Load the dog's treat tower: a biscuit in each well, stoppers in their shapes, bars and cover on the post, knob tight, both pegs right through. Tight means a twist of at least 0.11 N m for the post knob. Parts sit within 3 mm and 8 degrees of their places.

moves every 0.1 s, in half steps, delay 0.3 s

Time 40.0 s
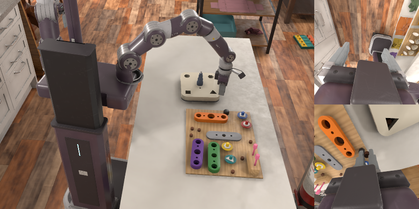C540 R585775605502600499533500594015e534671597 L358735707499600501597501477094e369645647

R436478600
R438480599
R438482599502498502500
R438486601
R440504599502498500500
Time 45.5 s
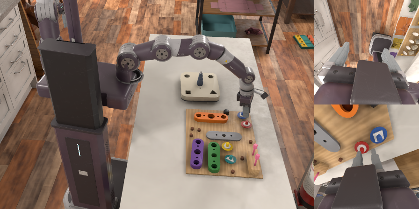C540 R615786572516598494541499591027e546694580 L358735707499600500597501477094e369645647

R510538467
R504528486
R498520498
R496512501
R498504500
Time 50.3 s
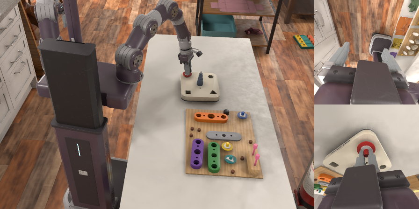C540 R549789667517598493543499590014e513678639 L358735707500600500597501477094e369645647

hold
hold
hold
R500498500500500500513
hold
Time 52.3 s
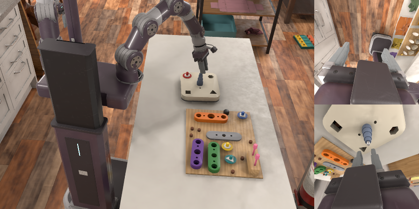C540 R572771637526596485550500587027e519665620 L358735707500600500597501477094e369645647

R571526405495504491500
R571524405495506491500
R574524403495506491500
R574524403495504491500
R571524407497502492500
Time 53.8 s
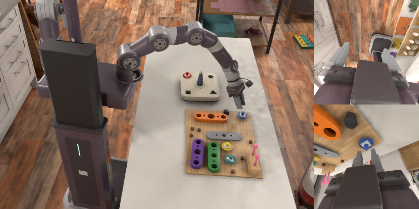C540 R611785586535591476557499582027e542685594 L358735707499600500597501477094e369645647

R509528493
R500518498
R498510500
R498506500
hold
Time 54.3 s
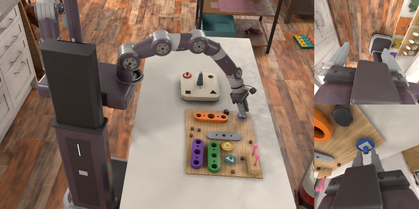C540 R616794583536590476557499582027e545695592 L358735707499600501597501477094e369645647

hold
R498496498500500500481
hold
hold
hold
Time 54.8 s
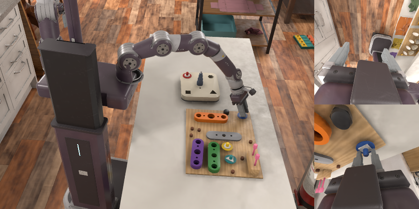C540 R616795583536590476557499582027e545696592 L358735707499600501597501477094e369645647

hold
hold
R494470501
R485444508500498500500
R452448528500496500500
R421466548500494500500
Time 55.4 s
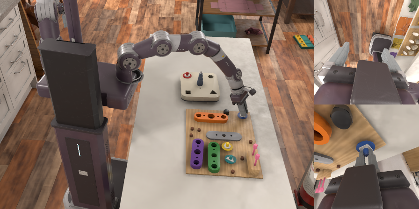C540 R616794583535590476557499582014e545696592 L358735707499600501597501477094e369645647

R405480560500494502500e463438537 Le500502500
R401490563500494502500
R399496563500494502500
R397496563500494502500
R397496563500492502500
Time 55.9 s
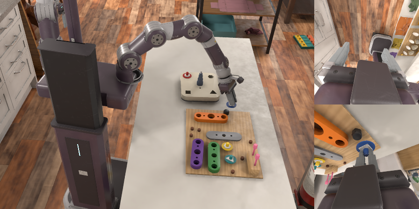C540 R599784594538590477553499585014e537679598 L358735707499600501597501477094e369645647

R397496561502492502500
R397496563502492502500
R399496563500494502500
R401496559500494502500
R408498556502494502500
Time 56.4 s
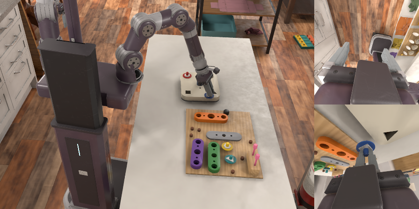C540 R569783614539590480547499588014e518670611 L358735707499600501597501477094e369645647

R432512539
R459524523500498502500
R483520510
R494508503
hold
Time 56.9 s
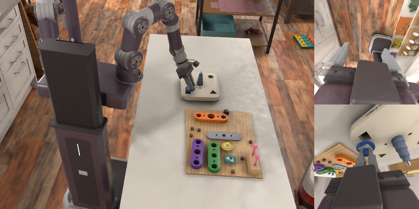C540 R549785627540590482543499590014e507670620 L357735707500600500597501477094e369645647

hold
hold
R500502498500502500500
R500506500
R498508500500502498500
R498508498
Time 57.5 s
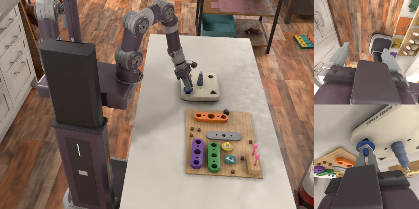C540 R548786627539590482543499590014e507671621 L358735707500600500597501477094e369645647

R498508498502500500500
R500510498
R498510500
R498508500
hold
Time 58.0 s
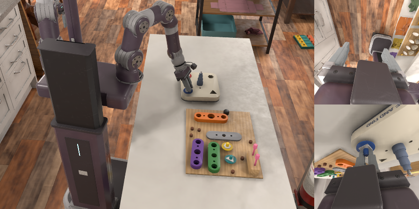C540 R548789627539590481544499590014e507673621 L358735707500600500597501477094e369645647

hold
hold
R498498500500500500513
hold
hold
hold
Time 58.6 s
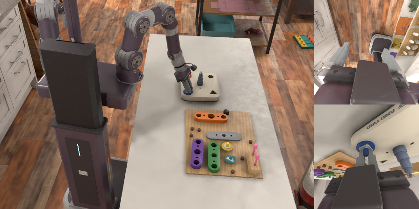C540 R548791627539590482544499590014e507675621 L358735707499600501597501477094e369645647

R501484496
R503460492
R522456475502502502500
R552472446503504504500
R573490425503506506500
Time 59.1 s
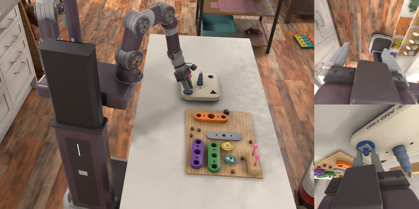C540 R548789627539590482544499590027e507673621 L358735707499600500597501477094e369645647

R580500418503506506500
R580502416505506505500
R580500416505508505500
R576500411505508507500
R571502407505508507500
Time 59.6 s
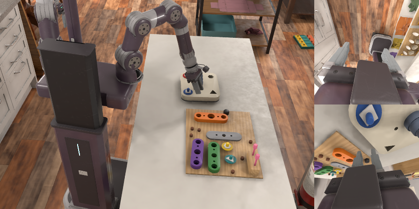C540 R562783613535592483547499588027e517668610 L358735707500600500597500477094e369645647

R561502403503508506500
R552502398503508506500
R541500390505508509500
R530500385505508509500
R517502385503508506500
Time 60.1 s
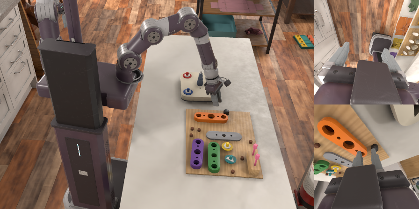C540 R584785585526596486554498584027e536670589 L358735707500600500597501477094e369645647

R503502385503508506500
R491500386503508506500
R485500387501506504500
R483502401501504504500
R484502423500504502500
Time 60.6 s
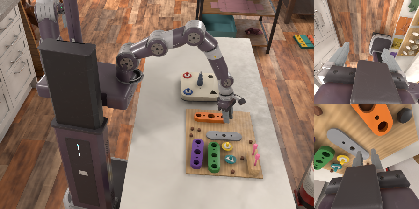C540 R589785554517598489561499579027e538675568 L358735707500600500597501477094e369645647

R488500452
hold
R496498497
hold
hold
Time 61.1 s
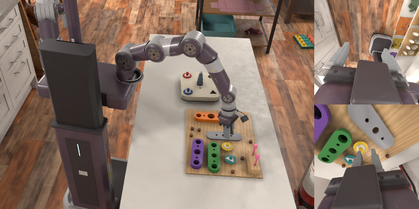C540 R586786533514598489563499577027e536678557 L358735707499600501597501477094e369645647

R499502478500506500500
R502506458500510502500
R500504470
R500500488
hold
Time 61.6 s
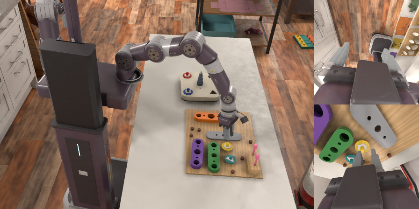C540 R585786531514598489565500576027e536678556 L358735707499600501597501477094e369645647

hold
hold
hold
R498524502500500498500
R498546502
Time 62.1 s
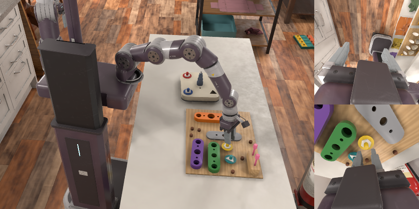C540 R586787527513598488567500575027e536680554 L358735707499600501597501477094e369645647

R500538502500500498500
R498520502
R498506500
hold
hold
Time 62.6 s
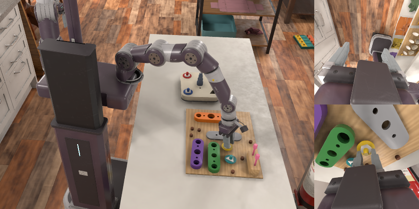C540 R586795527514598488567499575027e538686553 L358735707499600501597501477094e369645647

R498498500500500500481
hold
hold
hold
hold
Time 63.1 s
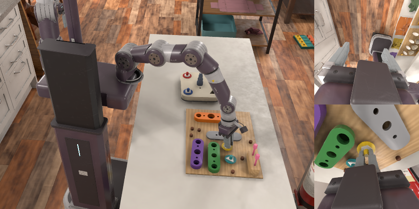C540 R586796527514598488567499575014e538686553 L358735707499600501597501477094e369645647

hold
R499468508500496498500
R499442520500492498500
R496448558500486500500
R497470596500480502500
R499486615500476502500
R498494621502476500500
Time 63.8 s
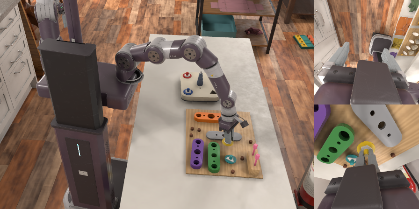C540 R586787534516598489562499579014e536678557 L358735707499600501597501477094e369645647

R498494623502474500500
R496496621502472500500
R496496623502472500500
R495496624502472500500
R498496623502470500500
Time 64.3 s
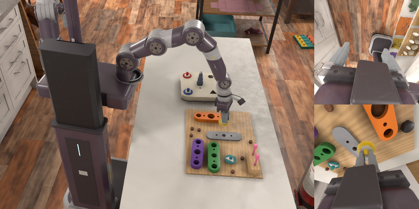C540 R586785566517598492542500591014e538672576 L358735707499600501597501477094e369645647

R498496621502470500500
R496496623502470500500
R496496623502470500500
R496496621502470500500
R496496621502470500500
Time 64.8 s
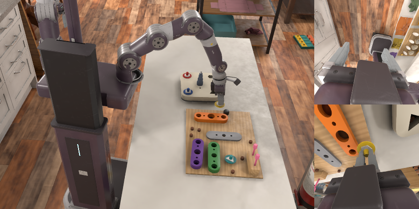C540 R586784600518598497515500599014e537671596 L358735707499600501597501477094e369645647

R498494621502470500500
R498494623502472500500
R498496623502474498500
R496496623502474498500
R496496619502476500500
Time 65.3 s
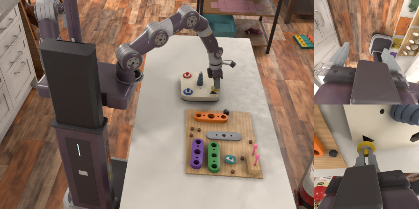C540 R585783633518598502488500599014e534675614 L358735707499600501597501477094e369645647

R497498613502480500500
R497510584502484498500
R497522552502490498500
R499516524
R499504506
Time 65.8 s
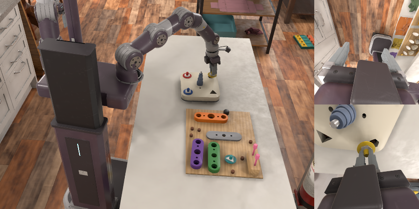C540 R585784663517598506468500595014e530685629 L358735708499600500597501477094e369645647

hold
hold
hold
R498502498500498502500
R498508498499498504500
R498510498
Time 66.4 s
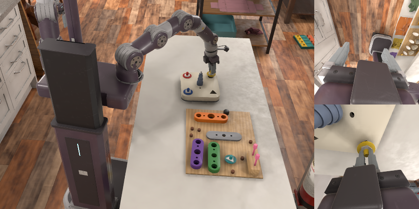C540 R585787667517598507466499594014e530689630 L358735707499600501597501477094e369645647

R498508498
R498508498
R498510498
R500512500
hold
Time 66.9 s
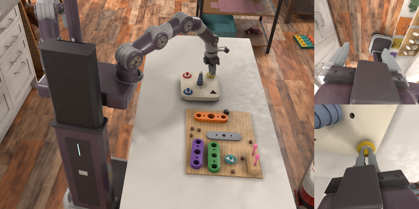C540 R585789667515599507466499594014e531691631 L358735707499600501597501477094e369645647

hold
R500498500500500500512
hold
hold
hold
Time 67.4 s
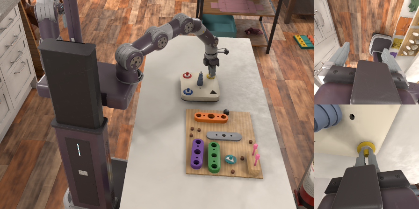C540 R585791666515599506466499594014e531693631 L358735707499600501597501477094e369645647

R496492497
R496468497
R499442494
R500426472500508500500
R498428441500516502500
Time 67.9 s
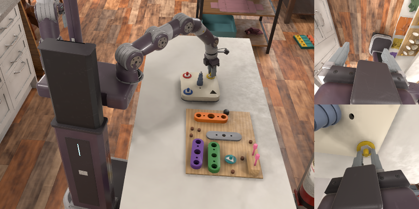C540 R584790667515599506466499594026e531690631 L358735707499600500597501477094e369645647

R498458409500522502500
R501492385500524502500
R501508375499526504500
R501508373497530504500
R501508373498532502500
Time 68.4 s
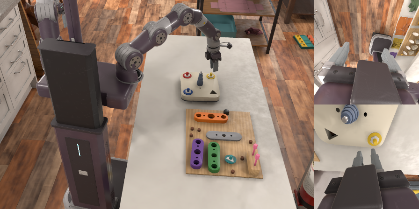C540 R585775651516599505478499598026e530674620 L358735707500600500597501477094e369645647

R499508373498532502500
R499508371498532502500
R501508373498532502500
R501508373498534500500
R499508373498536500500
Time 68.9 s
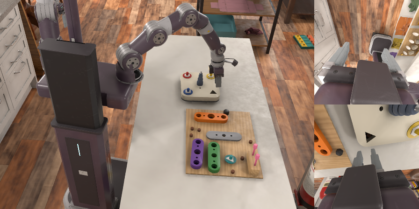C540 R585778620515599501504498600026e533670606 L358735707500600500597501477094e369645647

R501508371496536499500
R501508371496534499500
R499508371498534500500
R499508371498534500500
R501508371496532497500
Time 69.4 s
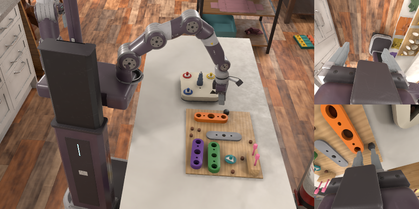C540 R586781582513599495538499592026e536670583 L358735707500600500597501477094e369645647

R501508373496530497500
R499508373496530497500
R499508373496528497500
R501508373496526497500
R502508379498524498500
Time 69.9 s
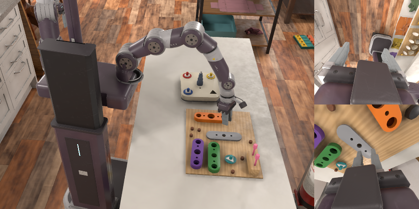C540 R586783547512599491564499577026e536675563 L358735707500600501597501477094e369645647

R501506401498518498500
R500504425496510497500
R497502459
hold
hold
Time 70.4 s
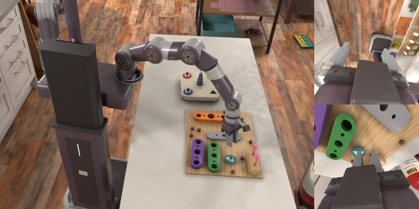C540 R587786517511599488578499562026e535685548 L358735707500600501597501477094e369645647

hold
hold
hold
R497516475
R494532457500502500500
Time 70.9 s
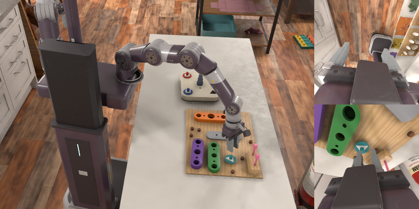C540 R587786514512598486579499561026e534685548 L358735707499600501597501477094e369645647

R494536467
R498530488
R498520500
R498512502
hold
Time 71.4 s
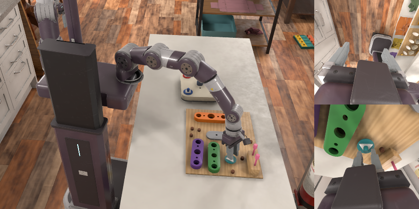C540 R586793507511598486579499561026e535694544 L358735707499600501597501477094e369645647

R498500500
R498498500500500500482
hold
hold
hold
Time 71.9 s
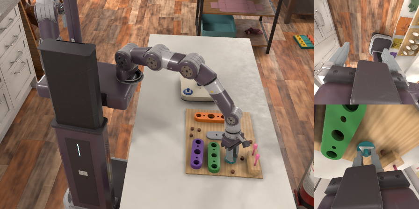C540 R586795507511598486579499561026e535695543 L358735707499600501597501477094e369645647

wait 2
R498474516500496500500
R499454538500494500500
R496462576500490500500
R494482608500486500500
R495490624500484500500
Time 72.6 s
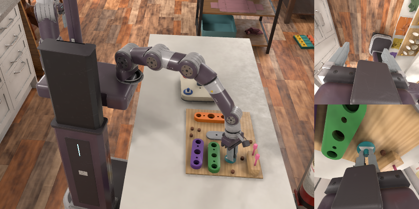C540 R586792510512598486578499562014e535689546 L358735707499600501597501477094e369645647

R495492628502484502500
R495490626502482502500
R495490626502480500500
R493492628502480500500
R493492628502480500500
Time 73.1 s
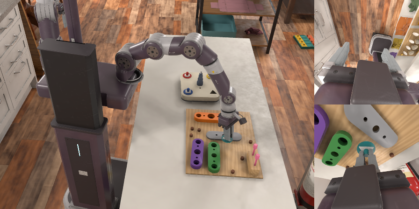C540 R586788540513598487569500572014e537677564 L358735707499600501597501477094e369645647

R495492628502480500500
R493492626502478500500
R495490626502478500500
R493492626502480500500
R493492626502482500500
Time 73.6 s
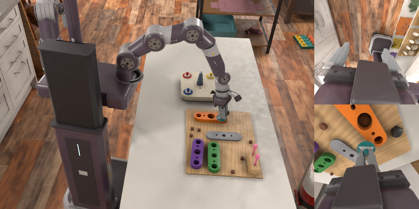C540 R585786575516598490554500584014e537672585 L358735707499600501597501477094e369645647

R493492626502482500500
R495492626502482500500
R494494618502486500500
R494506588502490500500
R497520556502492500500
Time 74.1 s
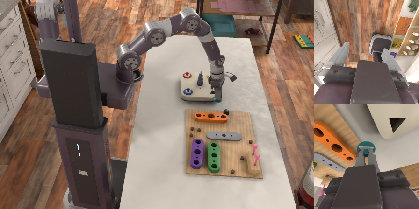C540 R584784610517598493538500593014e534673605 L358735707499600501597501477094e369645647

R499516526
hold
hold
hold
hold
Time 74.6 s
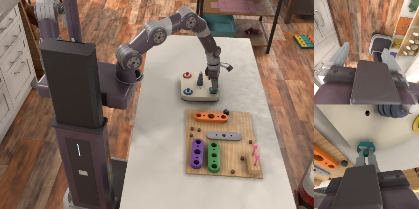C540 R583787627517598494531500595014e533677613 L358735707499600500597501477094e369645647

R498502498502504502500
R496506497504506503500
R498508498
R498510498
R498510498
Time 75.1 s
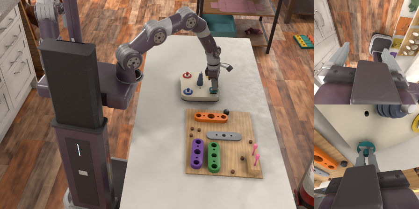C540 R583787627516599495532500595014e534677613 L358735707499600500597501477094e369645647

R498508498
R498508500
R498504500
hold
hold
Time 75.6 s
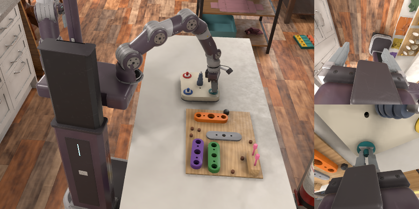C540 R583790627516599496533499594014e535679613 L358735707499600501597501477094e369645647

R498498500500500500513
hold
hold
hold
R498494498500502500500
